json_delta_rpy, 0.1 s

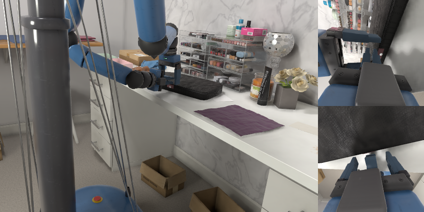R 450 153 811, 10 2 -99, 24 -97 0, 85. L 451 153 810, 96 24 -14, -14 -4 -99, 10. Base. Camera -298 -920 1126, 52 79 -32, 85 -53 6

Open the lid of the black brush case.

{"right": {"position": {"x": 1.7, "y": 0.5, "z": -0.4}}, "left": {"grip": 0.00}}
